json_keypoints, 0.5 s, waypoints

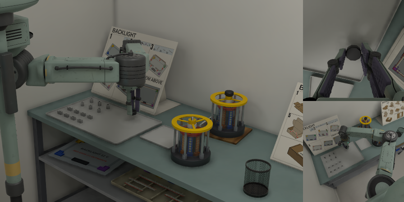R 732 -24 52, 1 0 -100, 95 31 1, 32. Camera -604 -1301 827, 70 61 -37, 67 -75 2
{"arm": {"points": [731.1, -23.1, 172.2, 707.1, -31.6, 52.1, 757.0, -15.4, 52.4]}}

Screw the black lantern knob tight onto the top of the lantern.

{"arm": {"points": [691.4, -194.3, 264.1, 675.0, -208.9, 144.2, 708.1, -180.6, 144.1]}}
